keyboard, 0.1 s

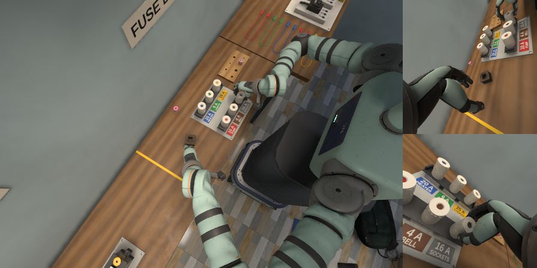R 192 781 426, 0 100 0, -75 0 66, 32, tips 12 16 104, 18 60 105, 3 59 105. L -21 709 123, 0 100 0, 33 0 -95, 46, tips 13 -10 104, 18 -69 105, 4 -69 105. Base. Camera 860, 2 95 30, 100 -2 0

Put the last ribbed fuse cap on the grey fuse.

R> f1 q7 z3 middle 0 2 0
